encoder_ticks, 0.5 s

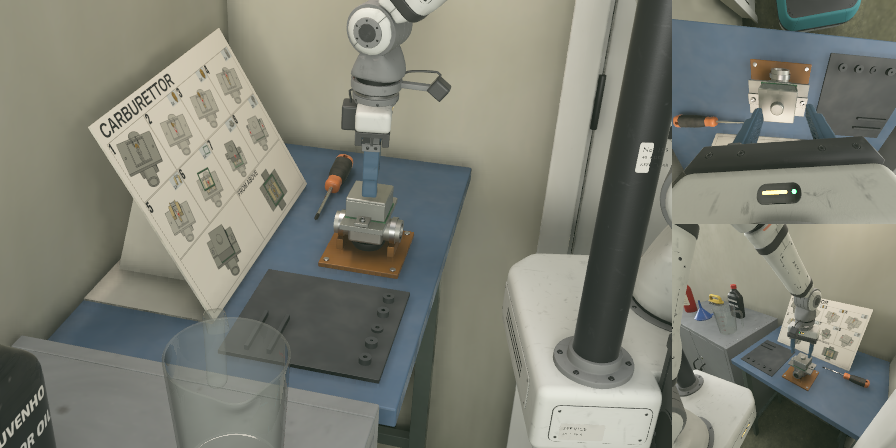R joints -64 19 117 0 43 -23, 256 406 125, 0 1 -100, -100 6 0, 61. Torso joints 520. Base. Camera -892 428 699, 87 2 -49, 3 -100 2
1317,2264,3384,2049,2536,1790,61,520,0,0,2048

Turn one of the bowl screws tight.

1299,2258,3393,2048,2532,1804,0,520,0,0,2048
